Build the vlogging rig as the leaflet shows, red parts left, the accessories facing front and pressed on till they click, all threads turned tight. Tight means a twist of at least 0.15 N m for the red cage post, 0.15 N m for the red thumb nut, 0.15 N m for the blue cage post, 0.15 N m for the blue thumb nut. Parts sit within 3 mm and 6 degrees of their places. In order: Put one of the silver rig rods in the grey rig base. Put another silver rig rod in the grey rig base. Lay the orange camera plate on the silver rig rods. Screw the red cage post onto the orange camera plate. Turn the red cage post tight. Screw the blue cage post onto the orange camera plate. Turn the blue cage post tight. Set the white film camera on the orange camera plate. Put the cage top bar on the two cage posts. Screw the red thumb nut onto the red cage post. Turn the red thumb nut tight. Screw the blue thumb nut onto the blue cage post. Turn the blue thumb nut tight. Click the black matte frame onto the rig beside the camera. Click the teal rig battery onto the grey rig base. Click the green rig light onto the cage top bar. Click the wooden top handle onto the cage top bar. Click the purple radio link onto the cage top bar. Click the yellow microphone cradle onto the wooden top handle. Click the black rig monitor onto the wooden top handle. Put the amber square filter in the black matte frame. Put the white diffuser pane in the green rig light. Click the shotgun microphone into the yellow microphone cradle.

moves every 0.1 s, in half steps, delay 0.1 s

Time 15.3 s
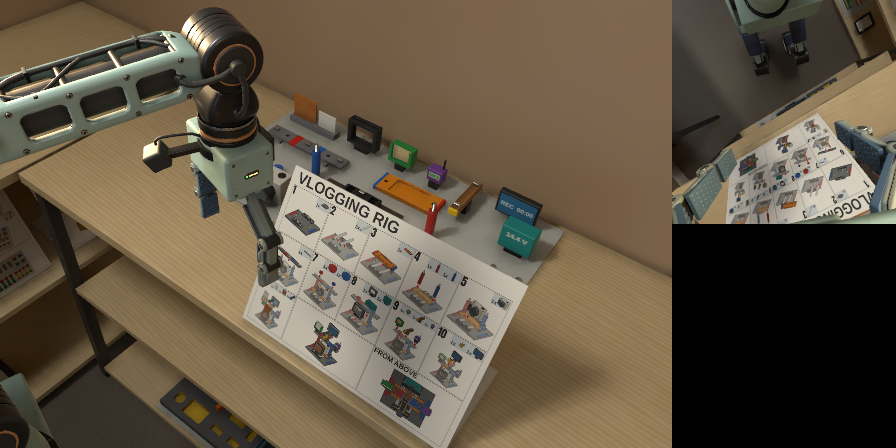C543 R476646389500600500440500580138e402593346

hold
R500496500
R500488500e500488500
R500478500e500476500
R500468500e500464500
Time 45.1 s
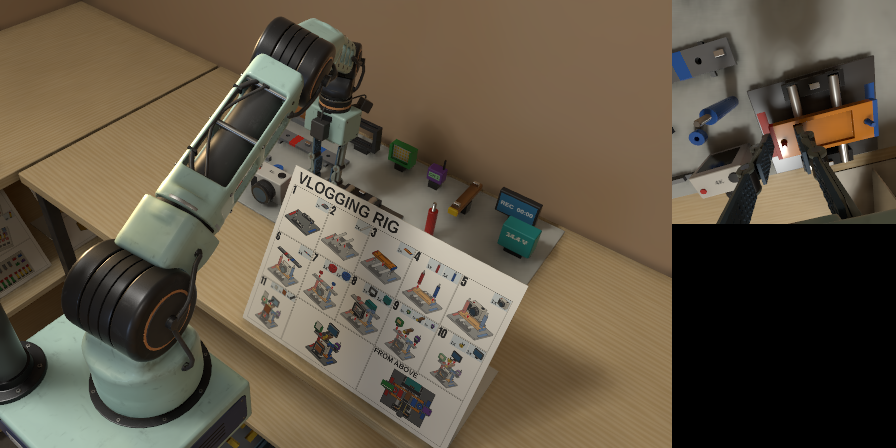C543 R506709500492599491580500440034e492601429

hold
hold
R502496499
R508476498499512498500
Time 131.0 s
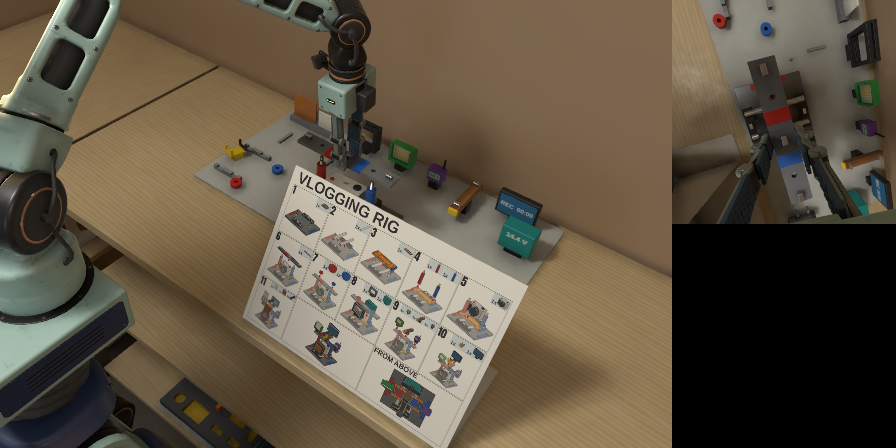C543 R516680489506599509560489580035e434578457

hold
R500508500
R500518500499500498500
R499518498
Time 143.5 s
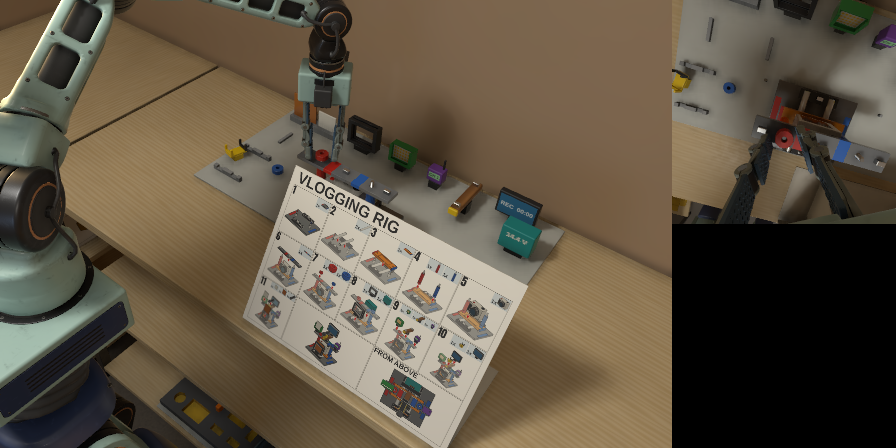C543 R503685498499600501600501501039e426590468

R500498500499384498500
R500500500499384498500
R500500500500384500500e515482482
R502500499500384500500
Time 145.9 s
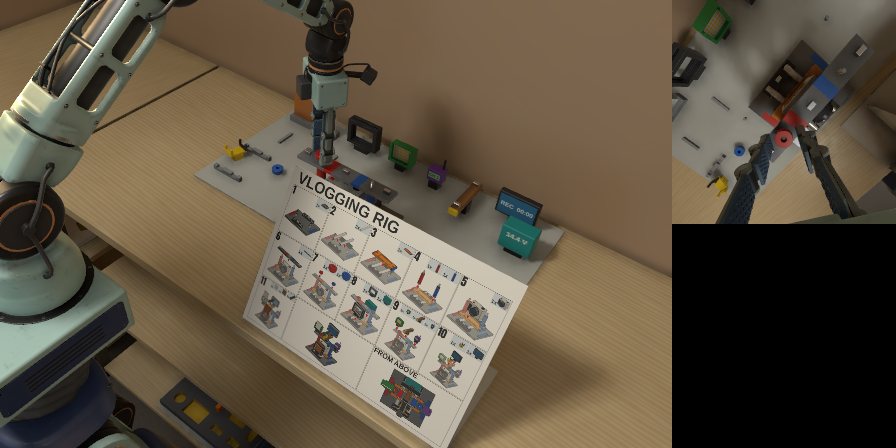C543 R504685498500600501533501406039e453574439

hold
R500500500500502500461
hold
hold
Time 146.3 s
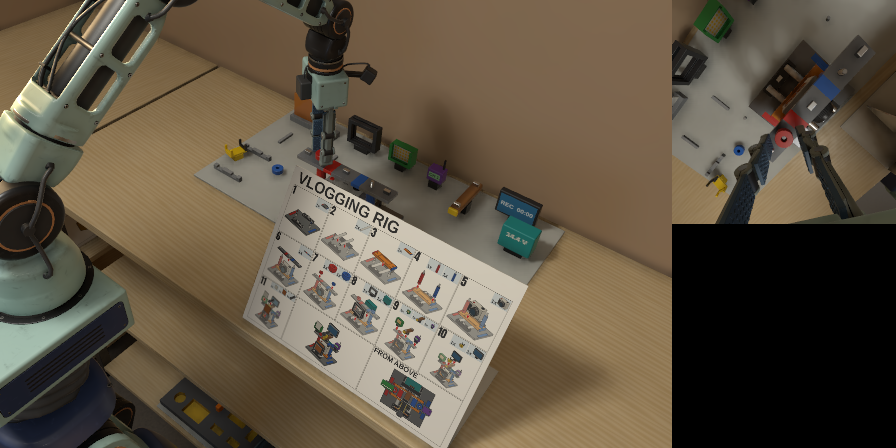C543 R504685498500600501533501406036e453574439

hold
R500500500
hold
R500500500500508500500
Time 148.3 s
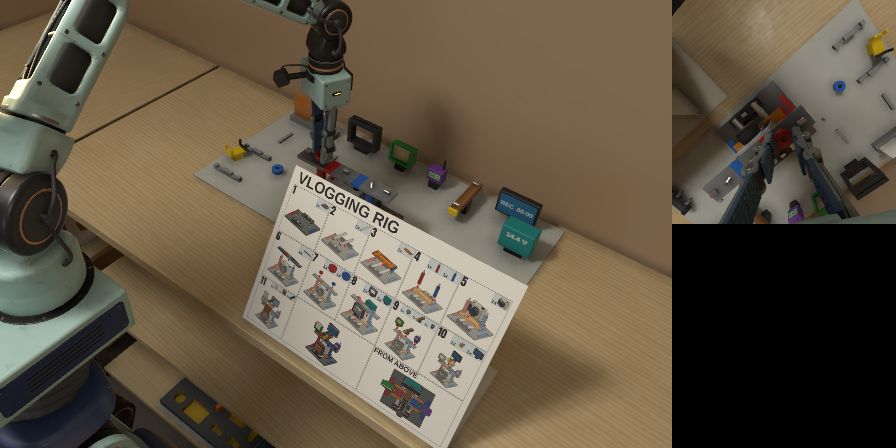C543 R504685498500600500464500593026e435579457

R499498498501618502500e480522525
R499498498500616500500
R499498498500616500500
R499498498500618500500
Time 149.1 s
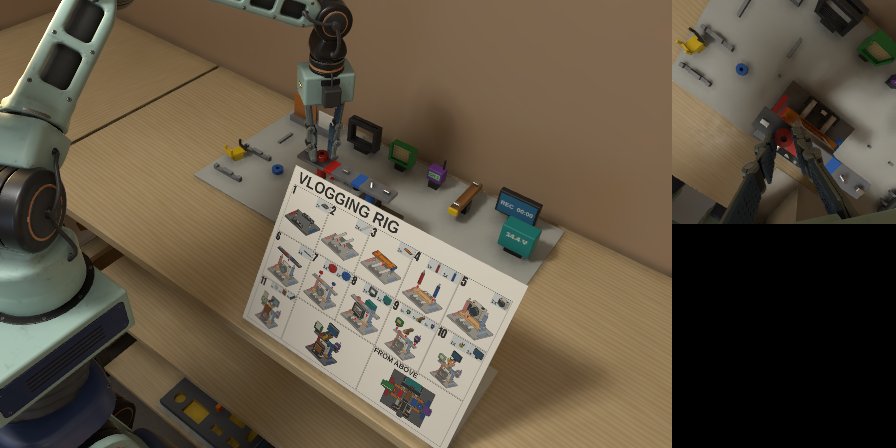C543 R504686498499600501599501517026e427588466

R500498500500568500500
hold
R500498500500504500500
hold
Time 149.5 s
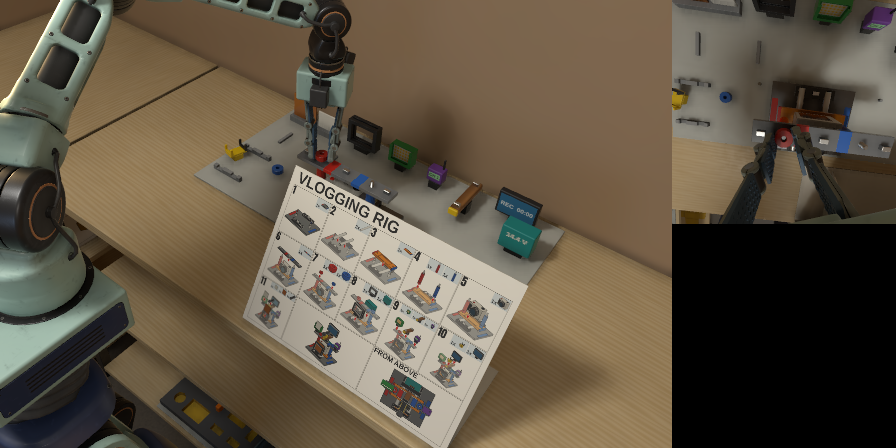C543 R503686498499600501597501475026e425591468

hold
hold
hold
R500496500
hold
hold
R500496500500500500512
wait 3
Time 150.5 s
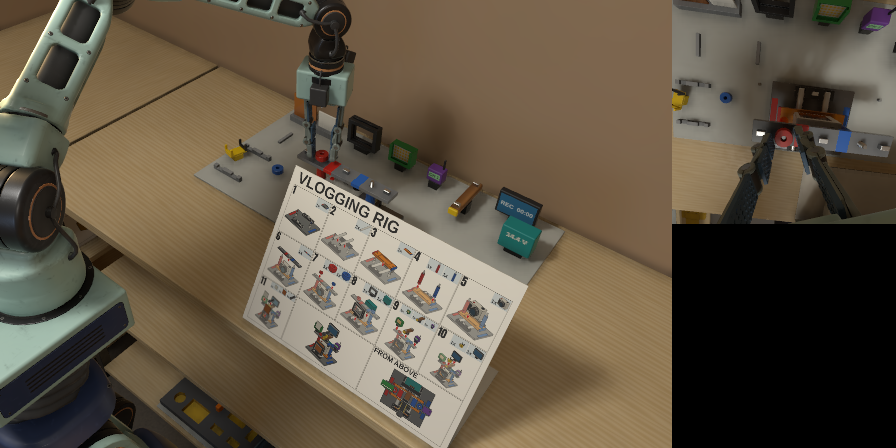C543 R504685498499600501597501475038e425590468

R499500498500474500500
R499498498500426500500
R500498500500394500500e514482487
R503498501500384500500
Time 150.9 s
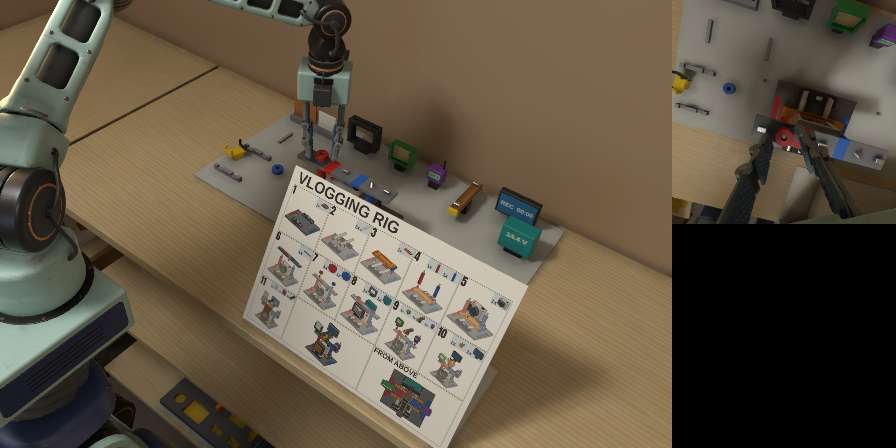C543 R503685498499600501600501500038e426589467

R500500500500384500500
R500498500500382500500
R500500500499382498500e515482482
R501500502499382498500
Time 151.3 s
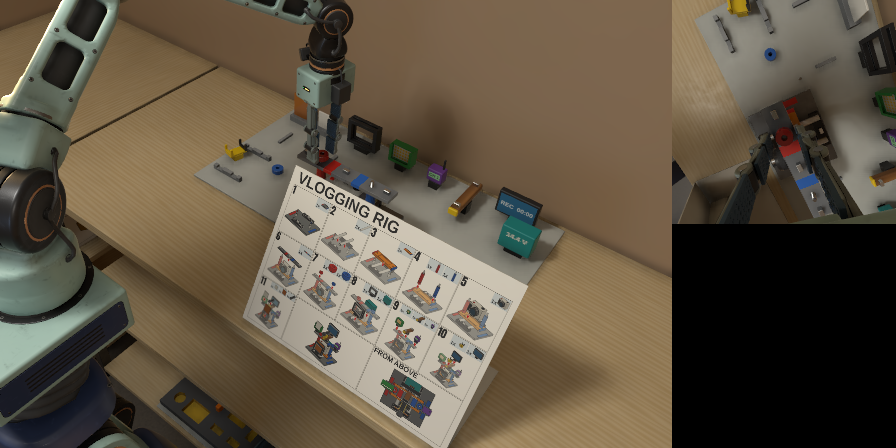C543 R503685498499600500564501577038e430584463

R500500500500384500500
R500498500500384500500
R500500500500384500500e515486482
R499500503500384500500
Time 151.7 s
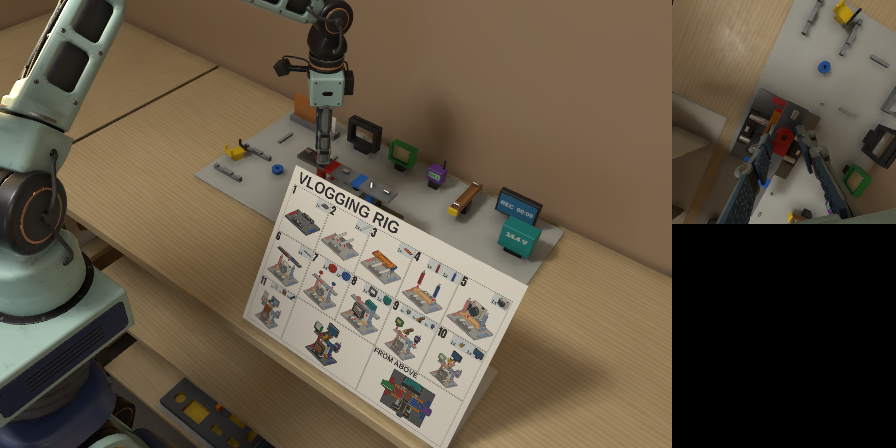C543 R504684498500600500481500598038e434580458

R498500501500384500500
R502498499499382498500
R500500500499384498500
R498500501500386500500
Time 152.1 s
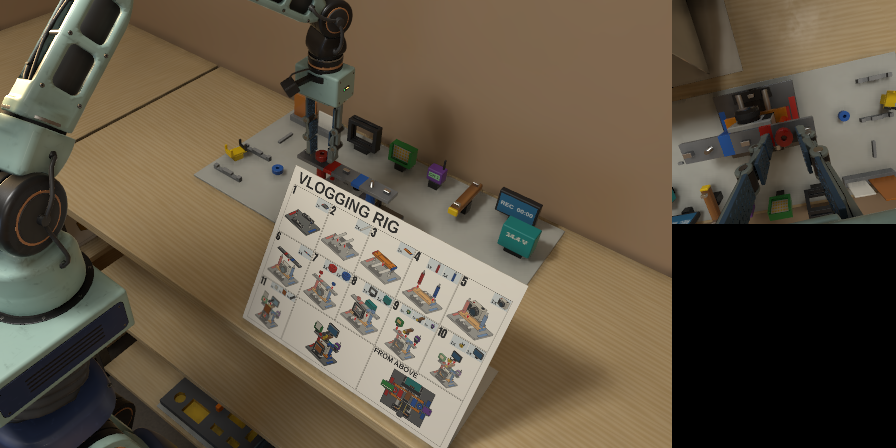C543 R504684498501600500411500546038e438577453

R499500498500384500500e520490479
R499500498500382500500
R498500501500382500500
R500500500500386500500
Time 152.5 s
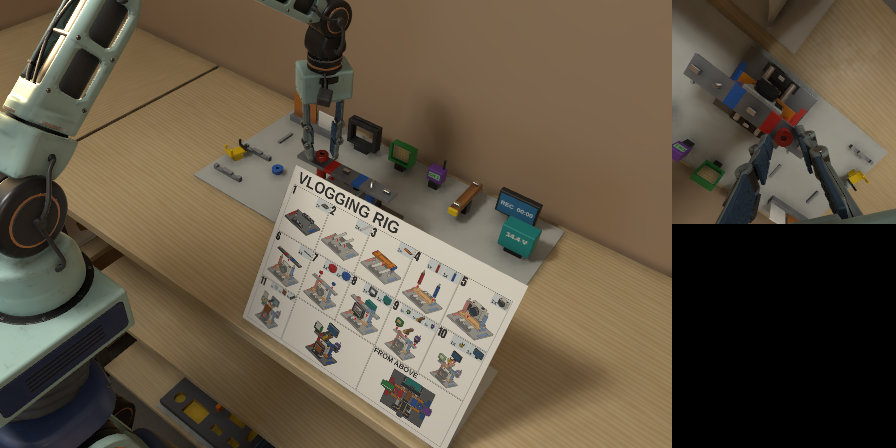C543 R503684498501600501408501461038e443574448

R500500500500386500500
R500502500500384500500
R500502500500384500500e519500482
R501502497500384500500
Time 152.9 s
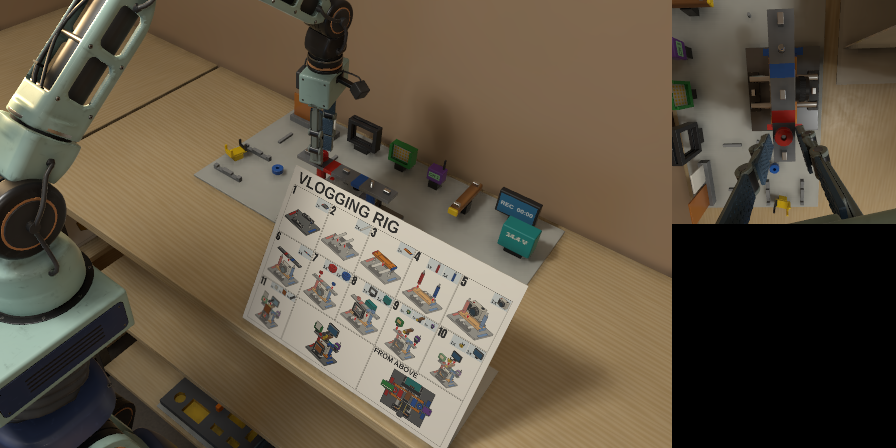C543 R504684498500600501471501404038e449573443

R499502498500410500500
R500500500500458500500
hold
hold
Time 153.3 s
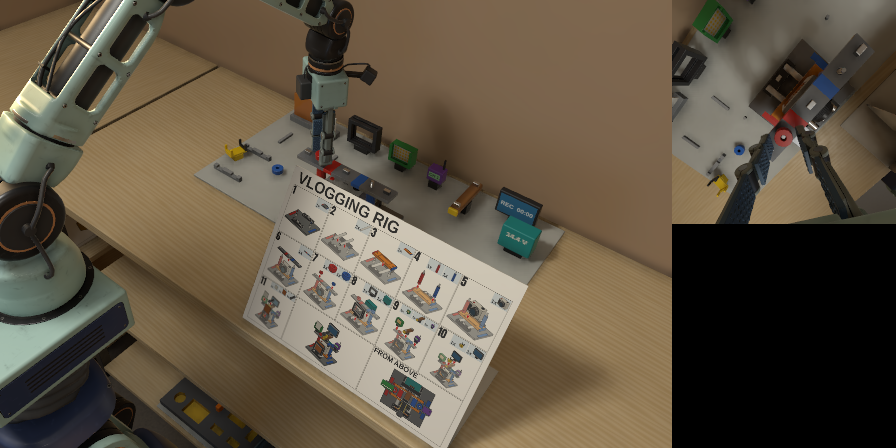C543 R504685498500600501533501406038e452574440

hold
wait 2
R500502500
hold
hold
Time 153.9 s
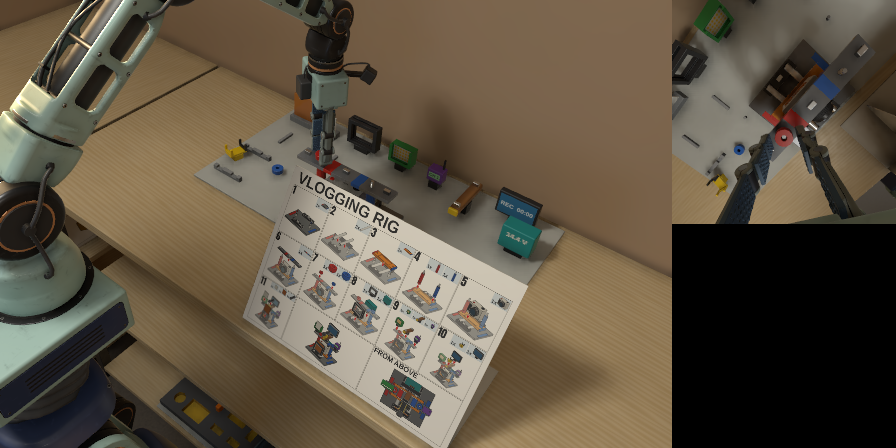C543 R504685498500600501533501406038e452574440

hold
R502500499500500500462
hold
R500500500
hold
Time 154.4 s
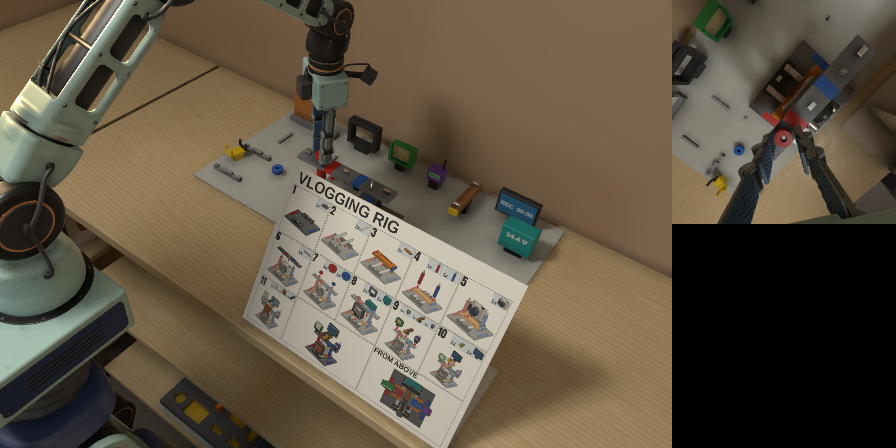C543 R504685498500600501533501406027e452574440

hold
hold
R500500500500526500500
R498500501500572500500
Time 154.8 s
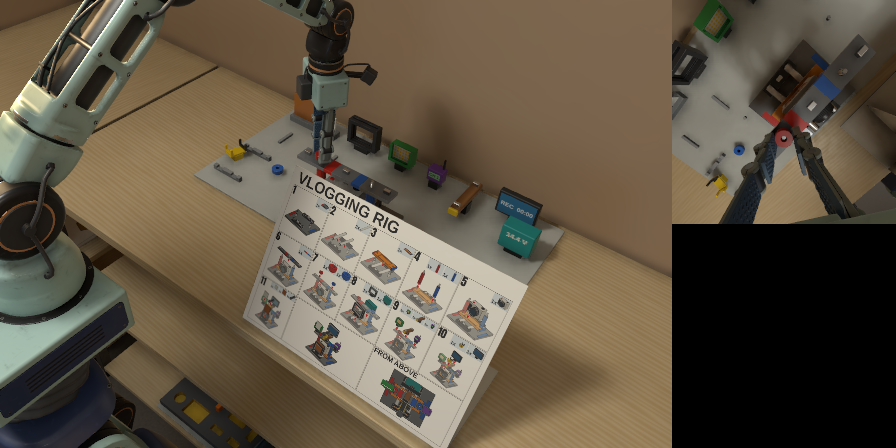C543 R504685498500600501533501406026e452574440

R498500501500604500500
R498500501500614500500
R498500501500616500500
R500500500500616500500e472504528
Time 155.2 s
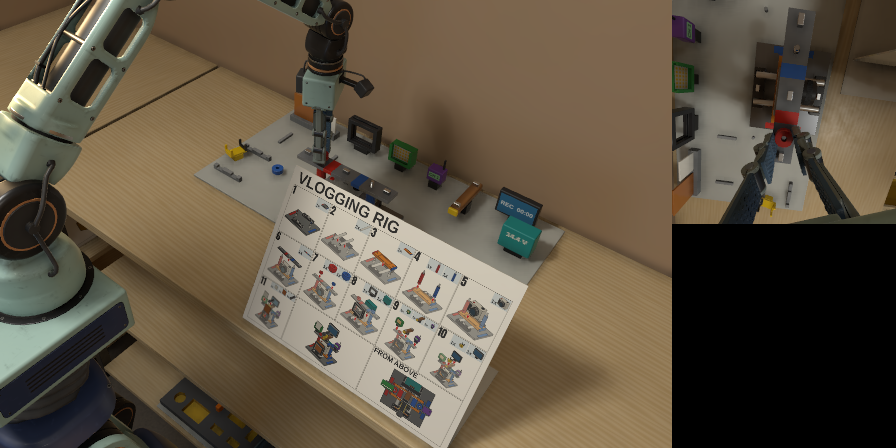C543 R504685498500600501466501406026e448574443

R500500500500616500500
R500500500500616500500
R500500500500616500500
R500500500500616500500
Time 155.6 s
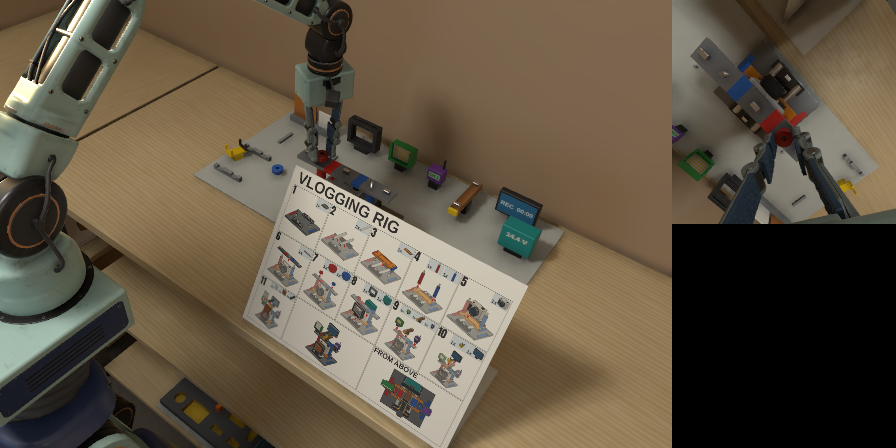C543 R504685498500600501406501467026e443575449

R500500500500616500500e474514527
R500500500500616500500
R502500499500616500500
R502498499500616500500
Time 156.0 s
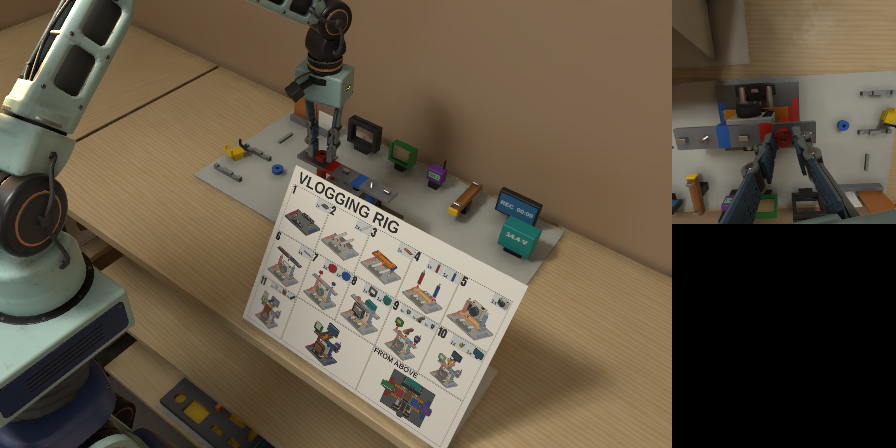C543 R504685498501600500414500552026e438577454

R501498497501616502500
R501498497501618502500e479518524
R501498497500616500500
R499498498500614500500
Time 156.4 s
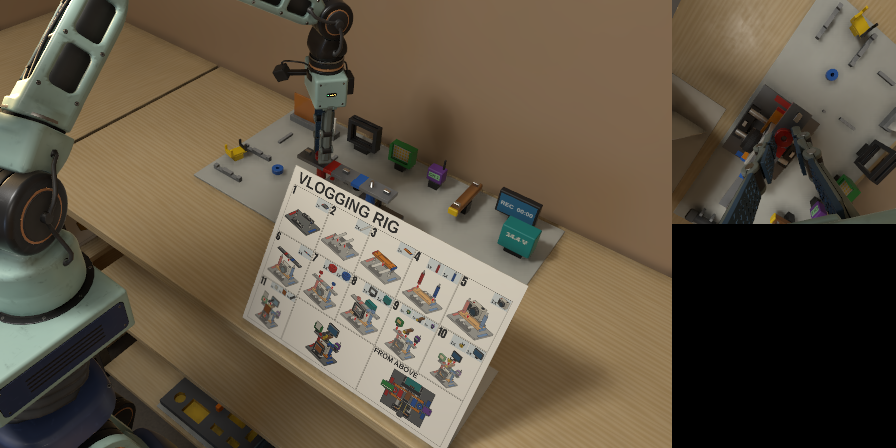C543 R504685498499600500486500599026e434581459

R499498498500616500500
R499498498500618500500
R499498498500618500500e478522522
R499498498500618500500
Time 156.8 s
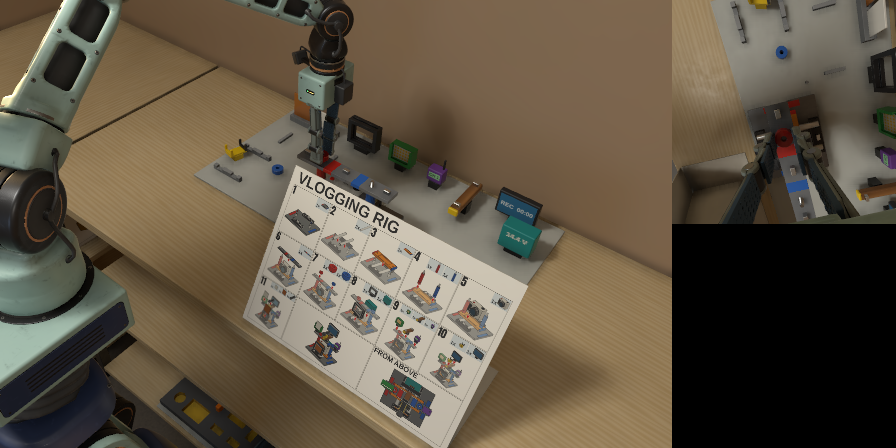C543 R504686498499600500567501574026e430585463

R499498498500616500500
R499498498498616501500
R499498498498592501500
R499498498500542500500e492514510
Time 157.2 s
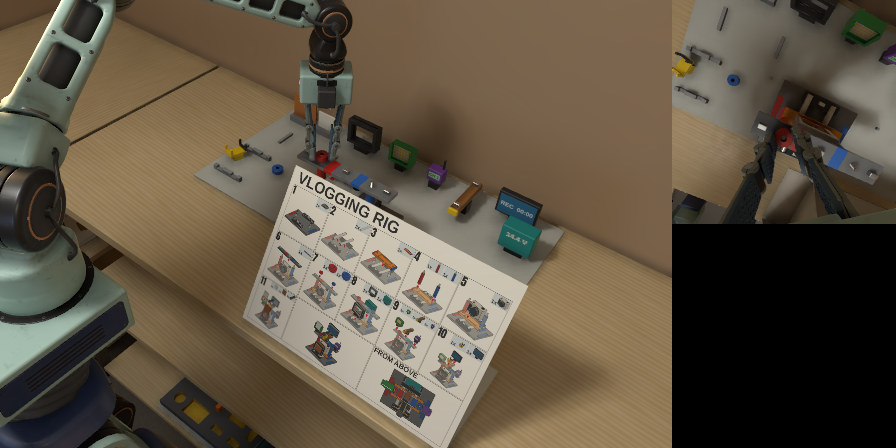C543 R504686498499600501600501495026e426590467

R499498498500510500500
hold
hold
R499498498498500501512
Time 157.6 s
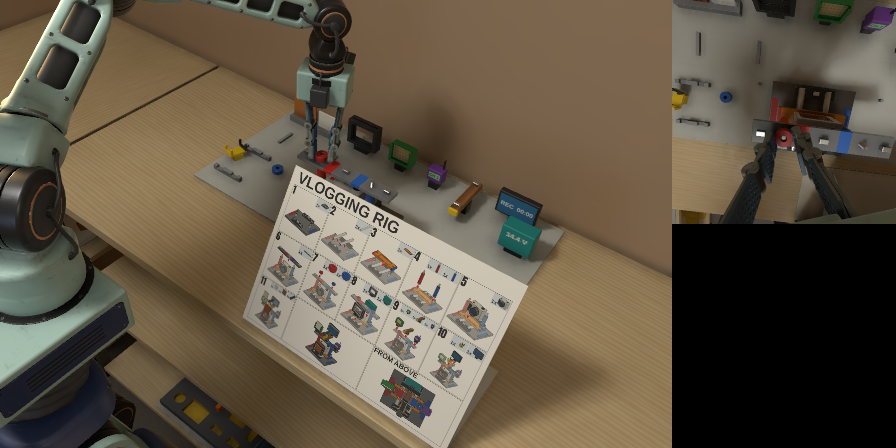C543 R503686498499600501597501476026e425591469

hold
hold
hold
R501500502500472500500
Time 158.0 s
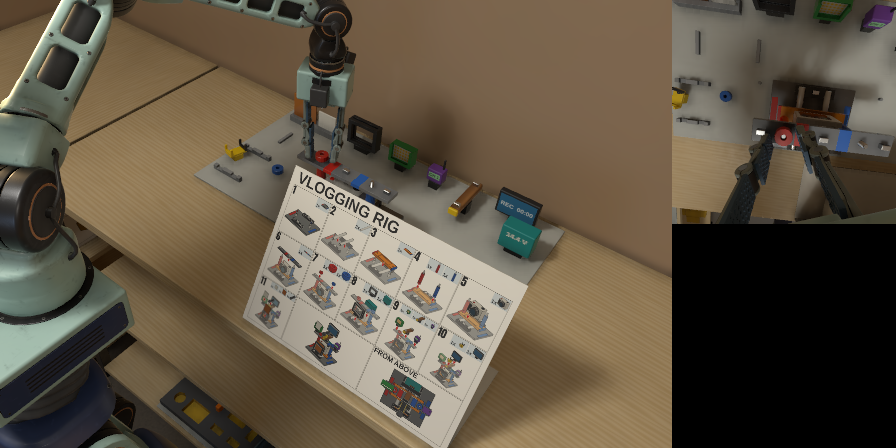C543 R503685498498600500597502476038e425592469

R501498502502426499500
R501496502502394499500
R499498498500384500500
R500500500500382500500e516480484
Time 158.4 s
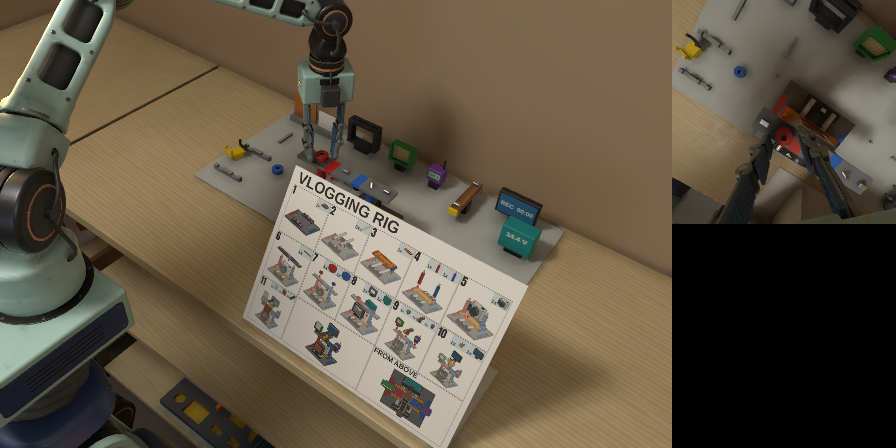C543 R504685498499600501594501534038e427588466

R501500502500384500500
R501500502500382500500
R500498500500384500500
R500498500500384500500e514482480
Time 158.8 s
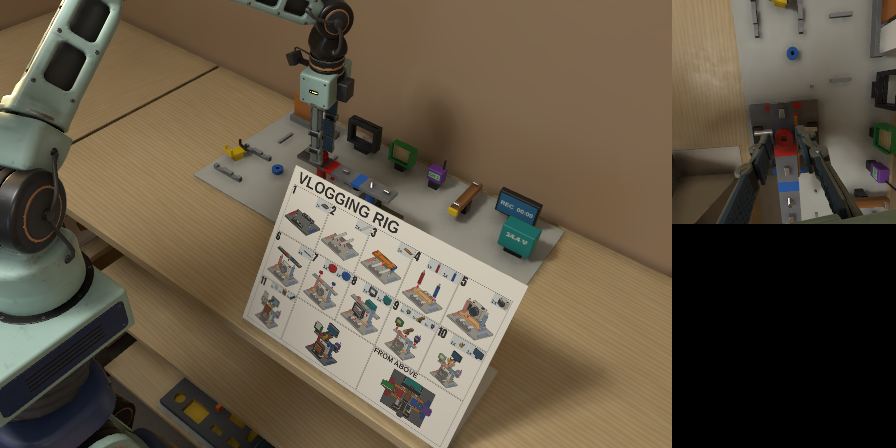C543 R504685498499600500534500594038e431584462

R500500500500386500500
R500502500500386500500
R500500500500386500500
R500500500500384500500
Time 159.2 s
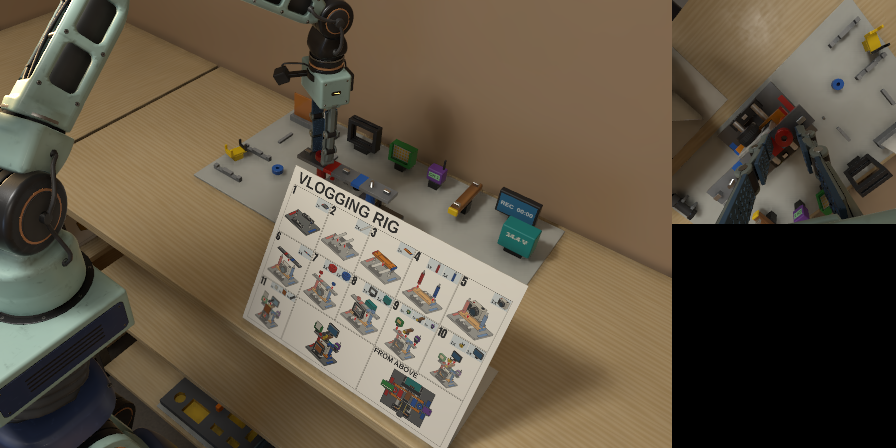C543 R504685498500600500449500586038e435580457

R498500501500384500500e516486479
R500500500500384500500
R498500501500384500500
R500498500502384499500
